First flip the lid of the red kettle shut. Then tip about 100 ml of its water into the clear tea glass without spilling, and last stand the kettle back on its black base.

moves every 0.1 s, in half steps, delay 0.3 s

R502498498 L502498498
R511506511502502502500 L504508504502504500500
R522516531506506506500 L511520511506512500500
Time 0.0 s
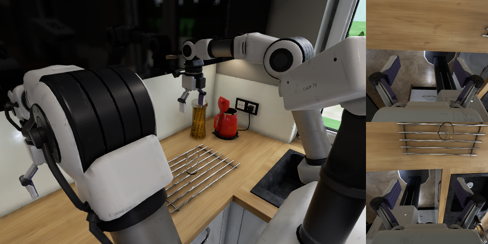C526 R510578439500600500570500572096e567521384 L423593350500600500570500572096e479521296

R537528556512510507500 L517536521512522501500
R551538575517512511500 L520546531516530501500
R557542585519514513500 L522552535518532501500
R559544587519514513500 L522556535518534501500
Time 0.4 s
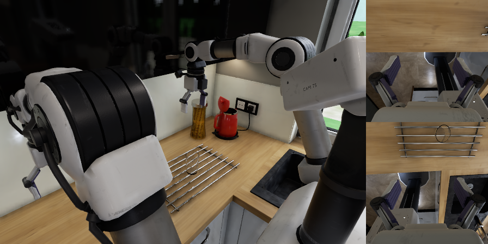C526 R513582445497600504572499569096e571520387 L425597353500600504575497566096e480522297

R557544587519514511500 L524556533520534501500
R557544587521514511500 L522556533520534501500
R555542585521514511500 L522554533520532501500
R557542585521516513500 L522556533518534501500
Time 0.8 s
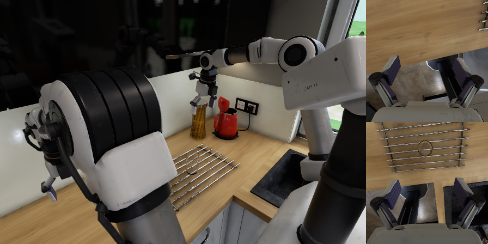C526 R525591463490598516579498562096e584522398 L429609360502599516589491546096e480523301

R557542585521516513500 L522556533520534501500
R557542587521516511500 L522556533520534501500
R555542587521514511500 L522556531520534501500
R555542587521514511500 L522556531520534501500
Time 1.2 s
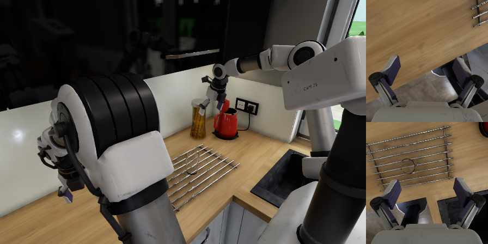C526 R536600481483594529585498553096e597528409 L433620367507596527597487522096e478526306

R557544585521516511500 L522556531520534501500
R557542585521516511500 L522556533520534501500
R557542585521516513500 L522556533518534499500
R557542587523516513500 L522556533520534499500
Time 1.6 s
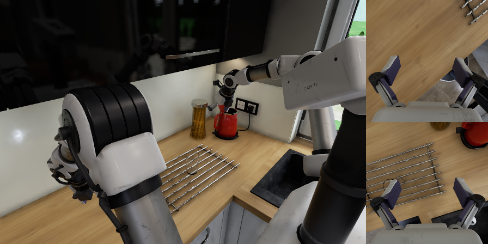C526 R546608497480589541589499546096e605534416 L437630374513593535599486500096e476530310

R551538577521514511500 L520556531520534501500
R542528564516512507500 L522556531520534501500
R528516538510508505500 L522554531520534501500
R513506515 L522554531520534501500
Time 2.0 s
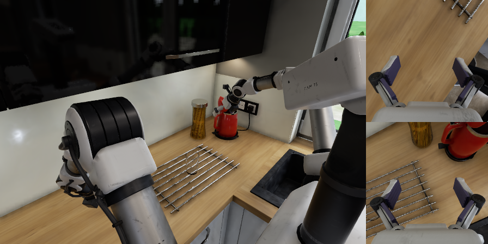C526 R557618515477581554593502536096e615545425 L442642381522588543596488475096e471538317

R504498500504502500500 L522556531520534499500
L522556531520534499500
L520550529518530499500
L517540523514526501500
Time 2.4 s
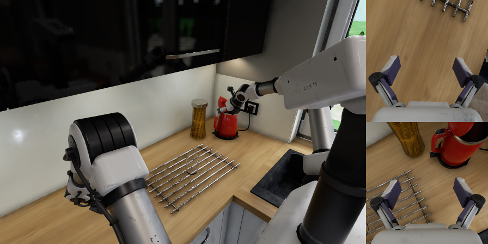C526 R562621522477577560595503532096e618551429 L447655389534582547586494449096e465551326

L511526515510516501500
L506510504506508500500
hold
hold
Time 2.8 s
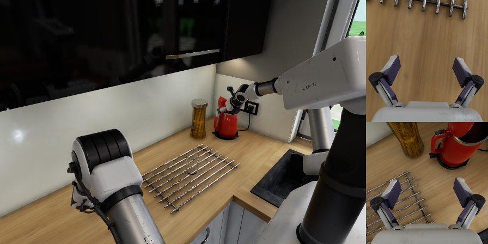C526 R562621522478577560595502532096e618551429 L450663394542578547576499435096e462559331

hold
hold
hold
R502496494
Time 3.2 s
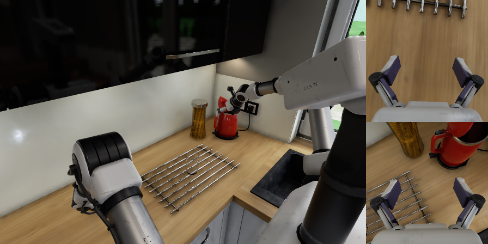C526 R562621522478577560595502532096e618551429 L450664394543577548575500433096e462561332

L500498494
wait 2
R500498494 L502498498
hold
R500498500500500500460
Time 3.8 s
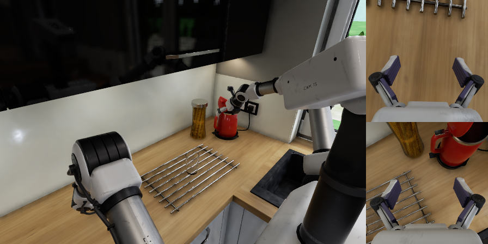C526 R562621522478577560595502532096e618551429 L450664394543577548575500434096e461561331

R499498516504496502460
R498500536510494503460
R495504556514490507460
R494506570516488507500
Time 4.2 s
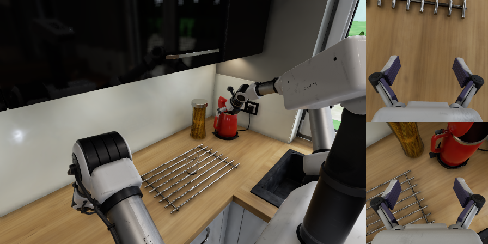C526 R562621522478577560595502532094e618551429 L450664394543577548575500434096e462561331

R495506578518486507500
R495502576518488507500
R496500562516490507500 L500498496
R501498550514492507500
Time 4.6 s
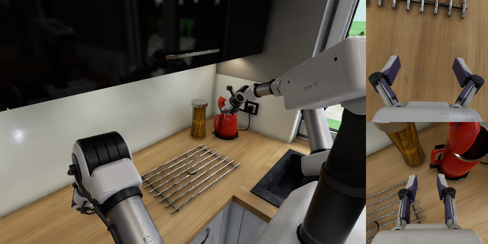C526 R561622535470570565592503539038e611558435 L450664394543577548575500434096e462561331

R514496535510494503500
R528496524
R535498516
R529502510
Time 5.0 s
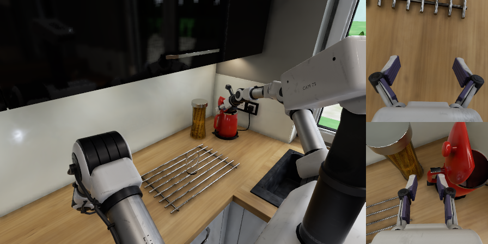C526 R560624547463563568589503545038e606564439 L450664394543577548575500434096e462561331

R502516492
R475530477
R466542474
R475552481
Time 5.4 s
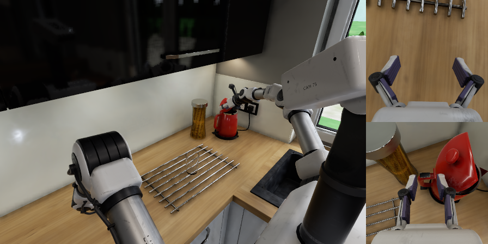C526 R566624552462562569588503547038e606569441 L450664394543577548575500434096e462561331

R486558493
R494560500
R496550504
R496536502
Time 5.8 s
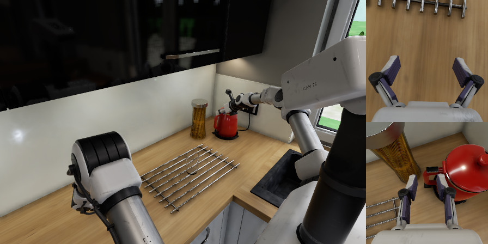C526 R560633549462562569588502547038e604570441 L450664394543577548575500434096e462561331

R498516498
R500504494
R502496494
hold
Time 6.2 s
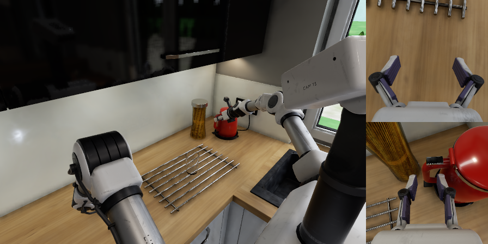C526 R559644551462562569588502547038e600577444 L450664394543577548575500434096e462561331

hold
hold
R491512515
R482526531
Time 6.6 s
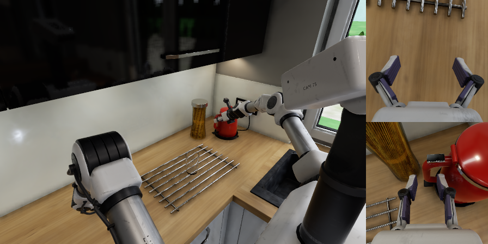C526 R559645550462562569588502547038e600577444 L450664394543577548575500434096e462561331

R476534536
R478530529
R485518517
R492506506
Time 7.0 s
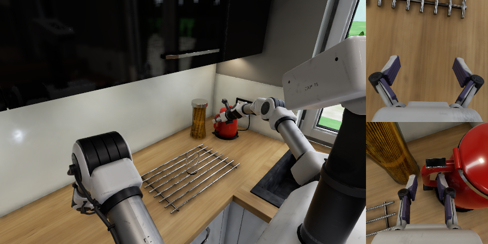C526 R557648555462562569588502547038e595582445 L450664394543577548575500434096e462561331

R498498498
hold
R500498494
R500498494500500500462
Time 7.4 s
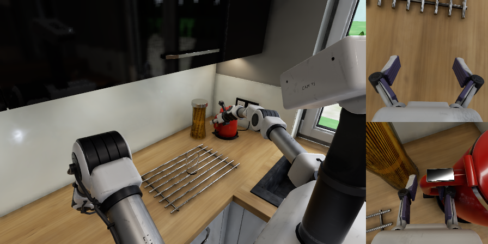C526 R554652559462562569588503547038e588595447 L450664394543577548575500434096e462560331

hold
hold
hold
hold
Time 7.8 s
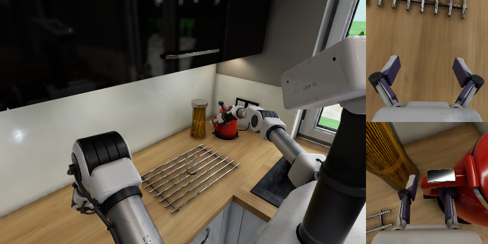C526 R554653560462562569588503547033e588596447 L450664394543577548575500434096e462561331

hold
R502494494
R502486494
R502474494502500500500
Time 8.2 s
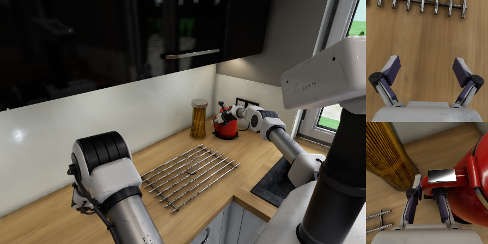C526 R554653559462562569588503547016e588596447 L450664394543577548575500434096e462561331

R502462492504500498500
R504456492
R501462488504500494500
R501478490
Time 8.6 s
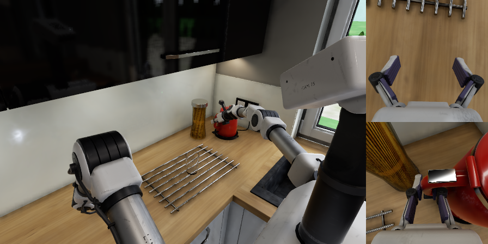C526 R554650560461562569589504546017e588593447 L450664394543577548575500433096e462561331

hold
R502494496504500496500
R502494494504500494500
hold
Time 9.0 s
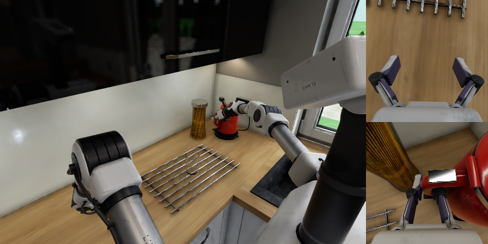C526 R554646559462562569589503546017e589590446 L450664394543577548575500434096e462560331

hold
R502490492504500496500
hold
hold
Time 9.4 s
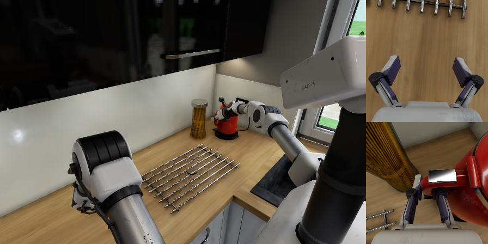C526 R554647560463562569589502546017e589590446 L450664394543577548575500433096e462560331

R504486472502490496500
R507478445502480496500
R509470421502470496500
R510466405502464496500
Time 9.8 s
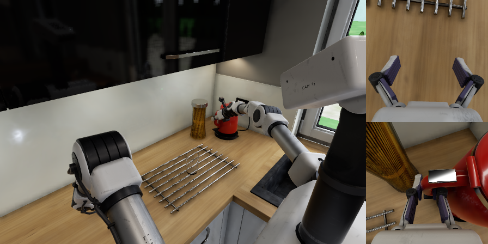C526 R554646559461562569588501548017e590588446 L450664394543577548575500434096e462560331

R508466401500460496500
R506468399500458496500
R504470400500456496500
R500466396500456498500
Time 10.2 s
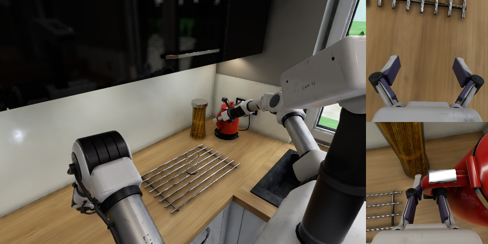C526 R555642544449561561577500564017e602575443 L450664394543577548575500433096e462560331

R494464394500458498500
R483462389500460498500
R471462388500464498500
R459462390500470500500
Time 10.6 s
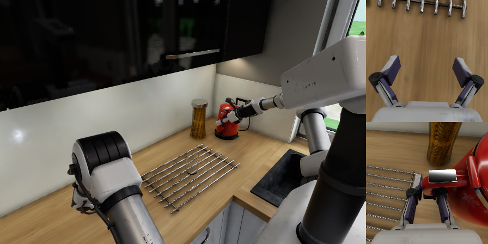C526 R556636525434562543555501583017e621568438 L450664394543577548575500433096e461561331

R448462395500474500500
R438464400500478500500
R428466406500484500500
R422468411498490500500
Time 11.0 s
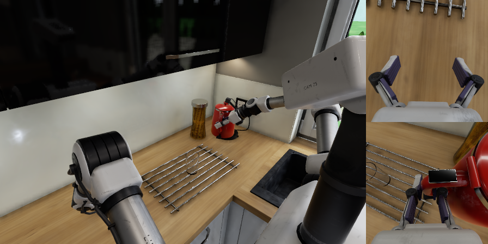C526 R549630505426562526535502593017e633565432 L450664394543577548575500433096e461561331

R421468413498492500500
R421468413496494500500
R425466412494496500500
R428464408492496502500
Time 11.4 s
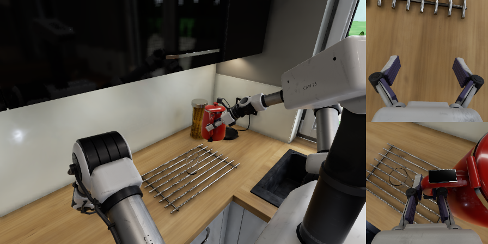C526 R534624487424563517526506596017e629556429 L450664394543577548575500433096e462561331

R436460404488496505500
R444458399484496505500
R454456395480498505500
R463454392474498508500
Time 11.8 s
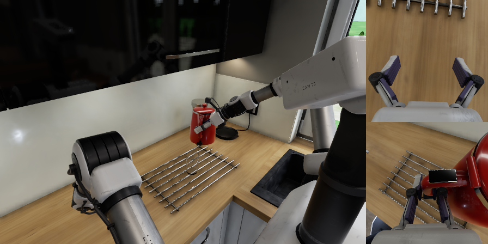C526 R518618470423562510523513596017e615544424 L450664394543577548575500434096e462561331

R474456393470498508500
R478458399466498508500
R483466411464500508500
R485476425463500510500
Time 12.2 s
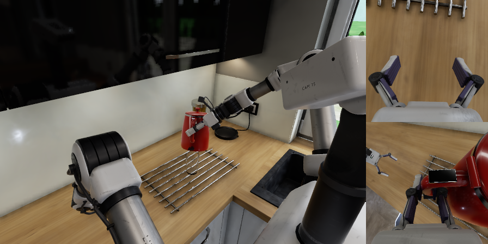C526 R508610447419559496521534592017e606531413 L450664394543577548575500433096e462561331

R491490442464500508500
R493498458464500508500
R496504470464500508500
R499506480462500508500
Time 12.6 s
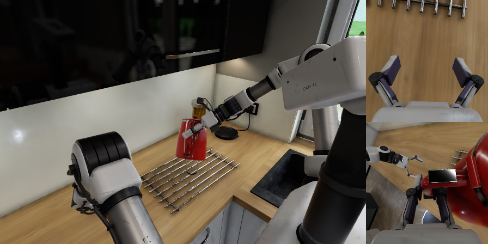C526 R505606432416551481518559578017e603528410 L450664394543577548575500434096e462561331

R501510490462500508500
R504512502462500508500
R507512514464502508500
R507512524464502506500
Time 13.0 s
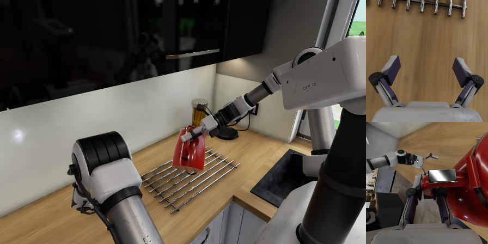C526 R504608429413538469514580559017e602533416 L450664394543577548575500434096e462561332

R508506530466502508500
R510500531468500508500
R508494530474500506500
R507490524480502503500
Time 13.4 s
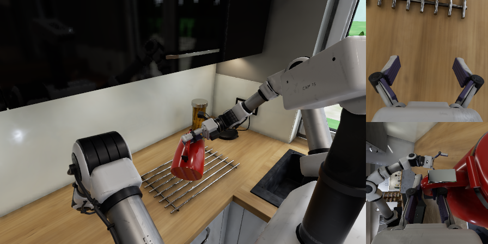C526 R505611434411524461509593535016e602542425 L450664394543577548575500434096e462561331

R505492510490502503500
R502492500496502504500
hold
hold
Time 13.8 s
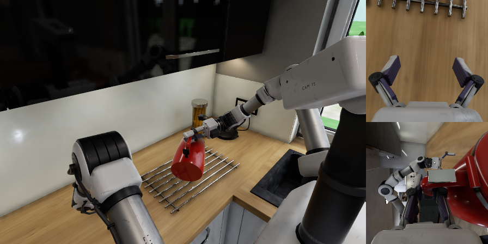C526 R506610439411515458507597522016e602547428 L450664394543577548575500434096e462561331

R502496496498500500500
hold
hold
hold
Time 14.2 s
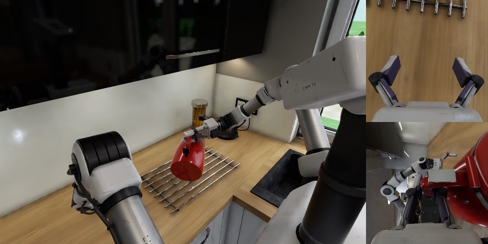C526 R506610439410514458505598521016e602547429 L450664394543577548575500434096e462561331

hold
hold
hold
hold
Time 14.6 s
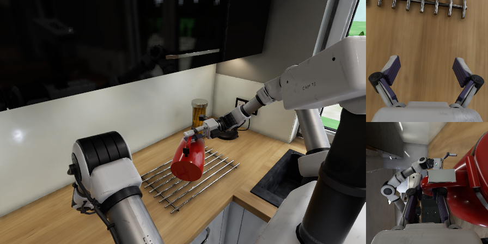C526 R506610439410513458505598520016e602547429 L450664394543577548575500434096e462561331

R503490514488500505500
R504486532476500507500
R506484540474500506500
R506482536476500505500
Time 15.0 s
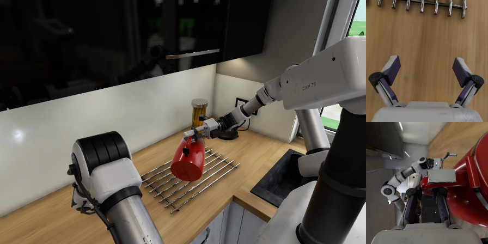C526 R506610440410511458504598517016e602548429 L450664394543577548575500434096e462561331

R506482526482502505500
R505486516486502505500
R505488510490500503500
R504490508490500503500
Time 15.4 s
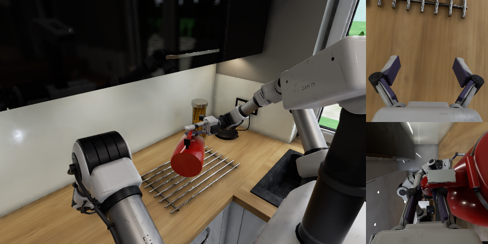C526 R507608448410500456500600500016e600553433 L450664394543577548575500434096e462561331

R502492508492502502500
R502492506492502502500
R502492506494500500500
R502492504494500500500
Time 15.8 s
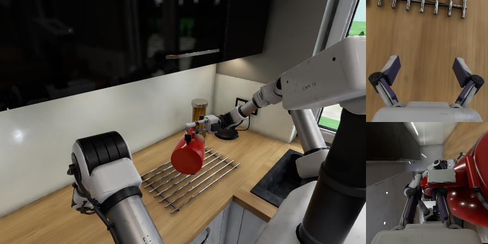C526 R508606450410497457499600495016e600554433 L450664394543577548575500434096e462561331

R502492502494500502500
R502492502494500502500
hold
R502494500496500500500
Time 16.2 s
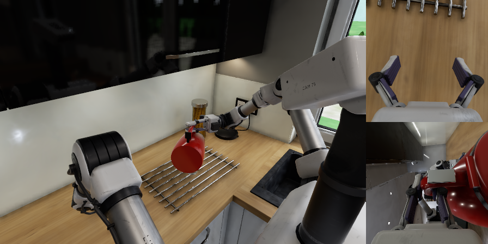C526 R508606452410494457498600491016e600555434 L450664394543577548575500434096e462561331

R502494500
R502494500496500502500
hold
hold
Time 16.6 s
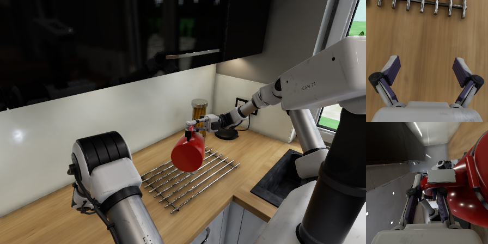C526 R509605454410493457498599488016e599556435 L450664394543577548575500434096e462561331

R500494496498500500500
R500496492500500500500
R496502472514500497500
R491510450528500494500
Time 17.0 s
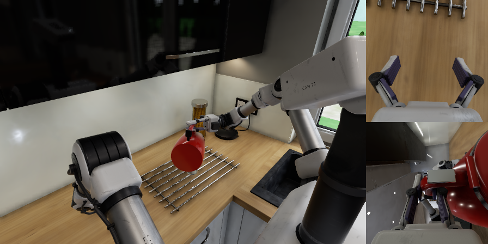C526 R509606454410492457497599487016e599556435 L450664394543577548575500434096e462561331

R488514439536500492500
R488516437535500490500
R491514444533500490500
R493510454528498492500
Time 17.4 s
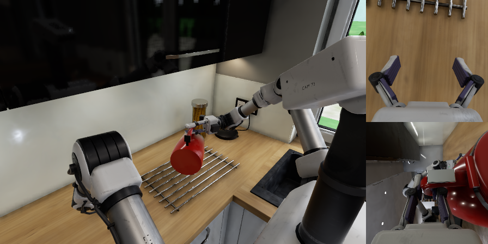C526 R507608448410500457499600501016e600554433 L450664394543577548575500433096e462561331

R498504472516498495500
hold
hold
hold
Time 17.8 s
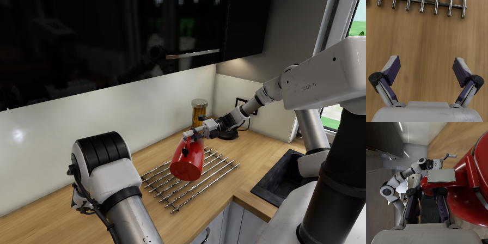C526 R505611438410515459505597523016e601547428 L450664394543577548575500434096e462561331

hold
R500496494502500500500
hold
hold
